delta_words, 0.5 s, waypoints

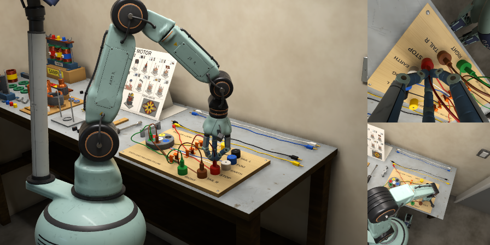R 71 705 1408, -9 100 5, -88 -10 47, 2, tips 0 -8 147, 8 5 147, -8 5 147. Base. Camera 782, -2 38 92, 100 5 0

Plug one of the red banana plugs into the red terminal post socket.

R right 1 up 25 near 1 tipaway 0 open 23t500487501i512506500m489506500 B500500500
